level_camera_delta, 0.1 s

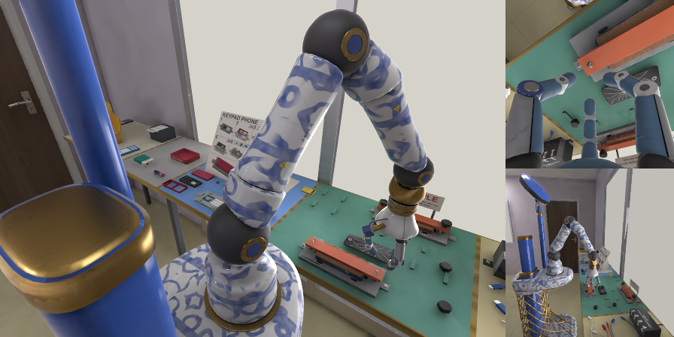R 330 529 483, -1 100 -1, 13 1 99, 44, tips 0 -30 147, 26 15 147, -26 15 147. Base. Camera 623, -1 48 88, 100 3 0

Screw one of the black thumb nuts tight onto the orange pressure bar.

R535500474500475500501t500500500i500500500m500500500
